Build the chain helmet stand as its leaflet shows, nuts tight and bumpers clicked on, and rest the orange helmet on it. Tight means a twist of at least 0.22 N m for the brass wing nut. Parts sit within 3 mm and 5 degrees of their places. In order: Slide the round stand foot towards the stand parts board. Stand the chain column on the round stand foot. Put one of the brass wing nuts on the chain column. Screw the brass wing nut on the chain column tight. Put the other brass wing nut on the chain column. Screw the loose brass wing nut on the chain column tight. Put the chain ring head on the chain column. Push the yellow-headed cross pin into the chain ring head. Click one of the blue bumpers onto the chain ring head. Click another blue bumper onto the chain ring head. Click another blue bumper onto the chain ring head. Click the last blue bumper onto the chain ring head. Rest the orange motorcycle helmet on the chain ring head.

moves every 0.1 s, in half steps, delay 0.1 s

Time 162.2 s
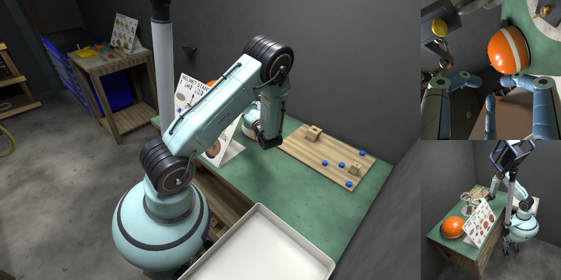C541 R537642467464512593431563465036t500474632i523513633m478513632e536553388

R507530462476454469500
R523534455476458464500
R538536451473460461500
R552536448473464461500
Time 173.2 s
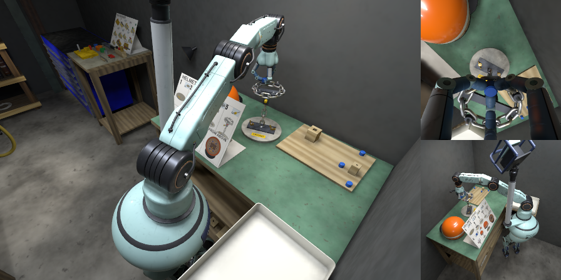C541 R563620495503600503592498460016t500484631i514507631m485508631e517565419

R502510501
R502502501
R502494501
R500488500
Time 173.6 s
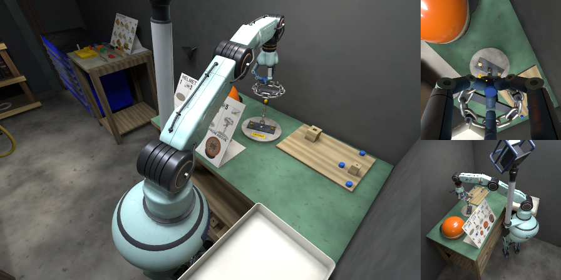C541 R563619495503600502592498460016t500484631i513507631m485508631e517566420

hold
R499492502
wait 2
Rt500508494i489493492m513493491
Rt500499500i499500500m501500500
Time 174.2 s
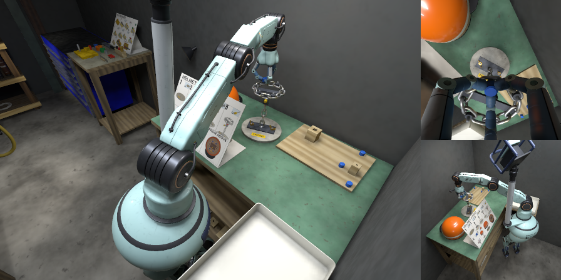C541 R563619494503600502592498460016t500485632i513508631m485508632e517566420

Rt500498500i502501500m498501500
Rt500496500i503502500m497502500
Rt500490501i508504500m494504499
Rt500491500i508504500m493505499
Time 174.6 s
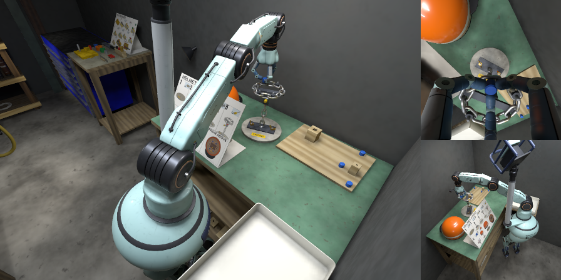C541 R563618495503600502592498460025t500479632i517510631m481511633e517566420

Rt500495500i506503501m496503500
Rt500499500m499501500
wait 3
R500502500
R502498501
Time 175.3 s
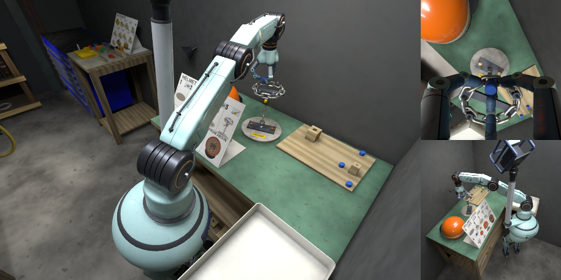C541 R563618495503600502592498460036t500474633i522513632m477513632e517566420

R503492499
R504486491
R507476477500502500500
R515468463
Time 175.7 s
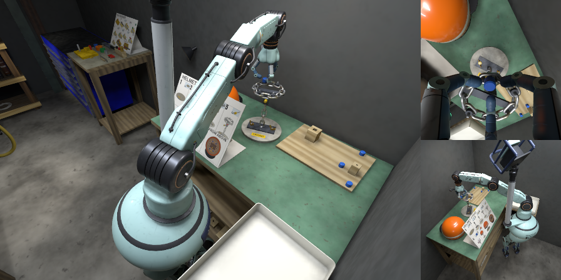C541 R564615492503600502591498460036t500474633i522513632m477513632e517564418

R523464449503504499500
R535470437503506499500
R548480425501506498500
R561496419502508496500
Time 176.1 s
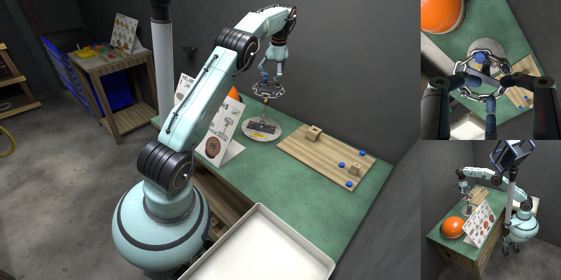C541 R572609479504600504590498456036t500474633i522513632m477513632e518552407

R570512421503508497500
R575528423503508499500
R579542429502508496500
R579552433502506496500
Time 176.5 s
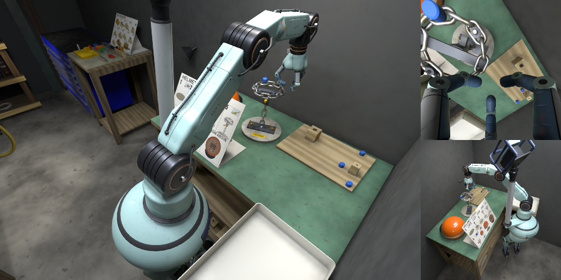C541 R589614463506600506587498451036t500474633i523513632m477513632e524549398

R578556431502506496500
R575558434502508496500
R575562434502508496500
R573566433500508496500
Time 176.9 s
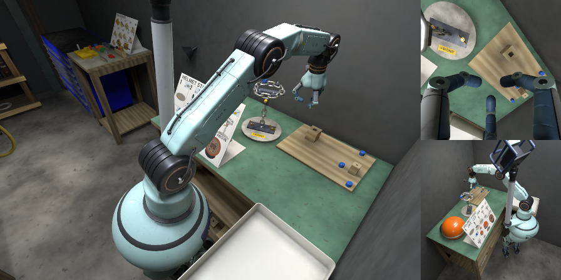C541 R607628448508599507584497446036t500474633i523513632m477513632e533553392

R571566434500508496500
R569568433502506496500
R568568431502506494500
R563568431500508494500
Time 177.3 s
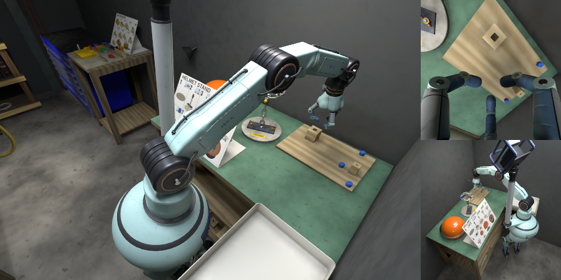C541 R622642434511599507581495442036t500474633i523513632m477513632e542561387

R561572430500508496500
R557572435500508496500
R552572437500506496500
R543566448500504496500
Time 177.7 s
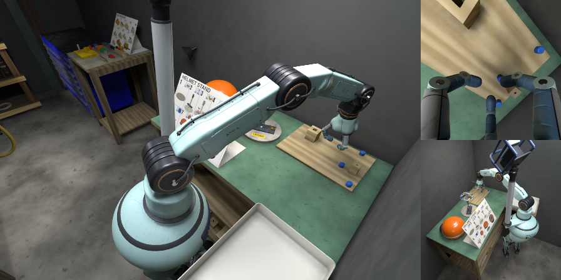C541 R636658419514599506578493437036t500474633i523513632m477513632e551572382

R531560461500504496500
R522550472
R514538482501502498500
R506526490501502498500
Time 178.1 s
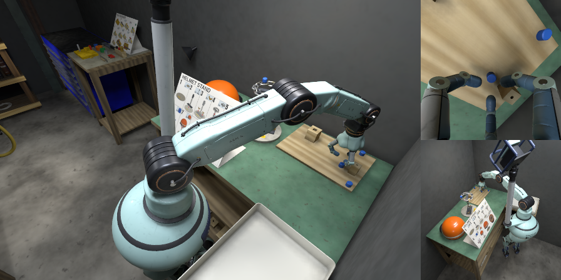C541 R641670413516599506576492435036t500474633i523513632m477513632e555580379

R502514496
R500508500
hold
hold
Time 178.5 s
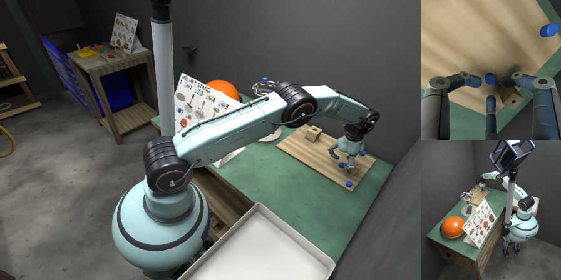C541 R642672412516598506576491435036t500474633i523513632m477513632e555581379

hold
R501510503t500502500i499499500m501499500
R503520503t500505498i495498498m505497498
R504522502t500502500i498499500m501499500
R502520501t500503499i496498498m504498498
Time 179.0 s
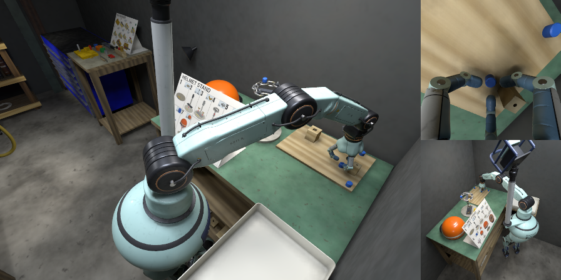C541 R642675413516598506576491435030t500477632i520512631m480512632e556584379

R502520501t500498501i501501501m499500501
R504518502
R502512501t500498501
hold
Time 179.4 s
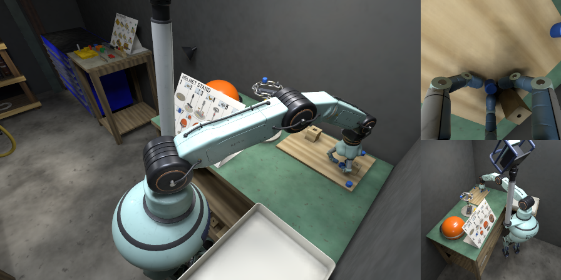C541 R643679413516598506576491435031t500476632i520512632m480511632e556587380

hold
hold
Rt500506500i496498500m504498500
hold
Rt500505500i496497500m504498500
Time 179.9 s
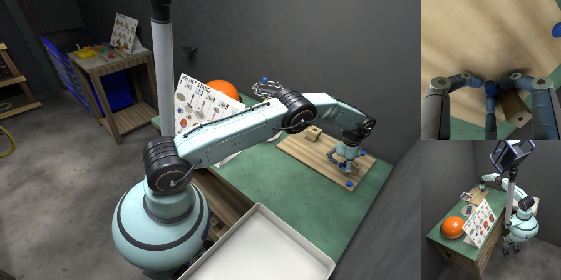C541 R642679413516598506576491435028t500479633i519511632m481511632e556586380

Rt500504500i496497500m504498500
Rt500503500i496497500m504498500
Rt500503500i496498500m504498500
Rt500502498i496498497m505497497
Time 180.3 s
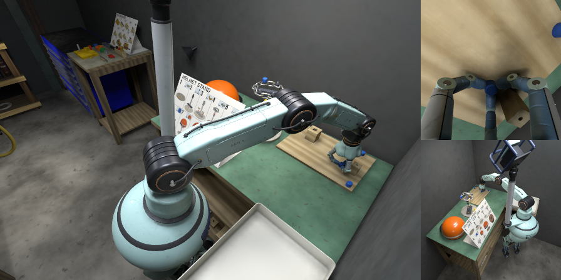C541 R642679413516598506576491435019t500483633i515509633m484509633e556586380

Rt500509493i487492490m513492490
Rt500515488i479488481m521488481
Rt500516488i479488481m522488480
Ri480489484
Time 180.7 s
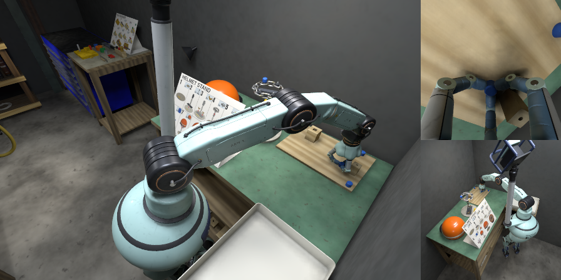C541 R642679413516598506576491435016t500484632i513507630m485508632e556586380

hold
hold
R500494500
R500488500
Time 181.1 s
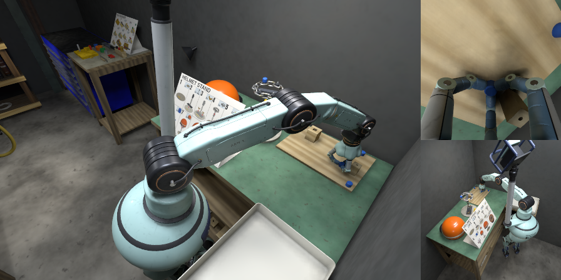C541 R642678413516598506576491435016t500484632i514507630m485508632e556586380

R499476508500496500500
R494464519499492502500
R489450532499488502500
R485440546499484502500
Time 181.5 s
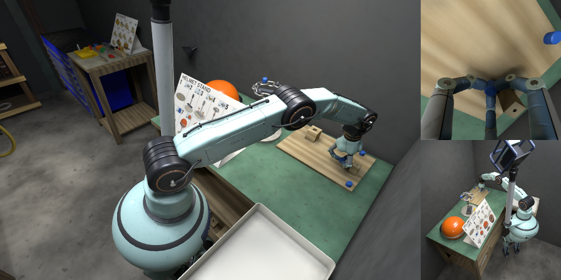C541 R641671417516599507579492440016t500484632i514507630m485508632e555583381

R480432559497478501500
R474424574497472501500
R467424579499470502500
R464424582499468502500i480490485m522486480
